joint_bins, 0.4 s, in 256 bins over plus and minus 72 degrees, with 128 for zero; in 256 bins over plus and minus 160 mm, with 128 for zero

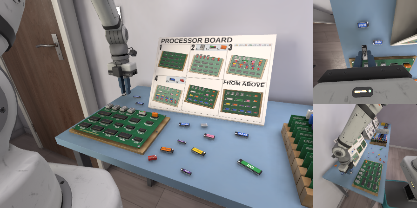R joints -6 41 99 -1 40 18, 616 53 67, 0 -1 -100, -21 -98 1, 14. Torso joints 485. Base. Camera -12 -221 324, 88 20 -44, 19 -98 -6

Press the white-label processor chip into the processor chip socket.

123 120 146 128 119 68 11 128 128 128 128
